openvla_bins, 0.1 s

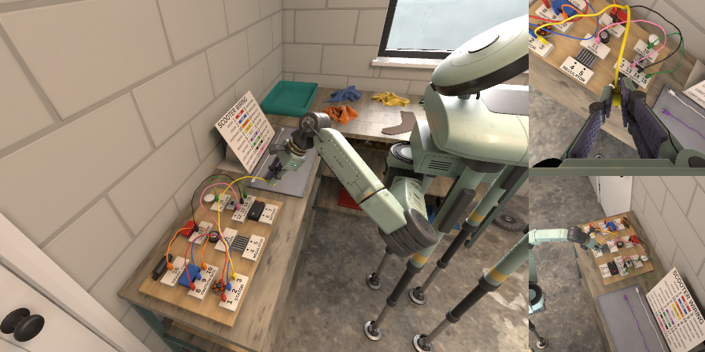R 23 12 850, -48 64 60, -23 -76 61, 12. Base. Camera 812, -5 -76 -64

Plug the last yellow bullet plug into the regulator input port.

124 137 118 128 129 143 16 128 128 128
